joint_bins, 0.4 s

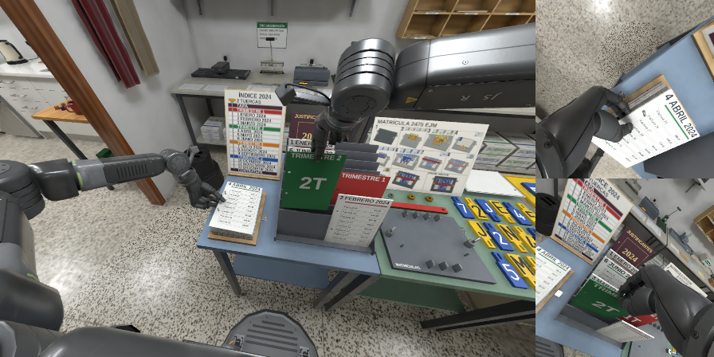R joints 130 27 -111 111 -93 72 -95, 443 -61 324, -3 0 -100, 100 -2 -3, 0, tips 14 41 124, 24 52 125, 5 54 125, -10 42 56, -22 42 51. L joints 87 59 -109 94 103 -59 119, 457 246 62, 2 -82 -57, 0 -57 82, 9, tips 15 -34 124, 24 -59 125, 6 -57 125, -10 -43 57, -22 -42 51. Torso joints 375. Base. Head 8 45. Camera 74 13 600, 70 10 -71, 14 -99 0

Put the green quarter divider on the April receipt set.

136 139 144 124 159 140 127 0 128 128 128 128 128 128 128 128 128 128 128 128 128 128 128 131 137 131 127 131 121 118 100 128 132 129 128 122 129 128 120 128 128 128 131 128 129 130 128 128 128 128 128 128
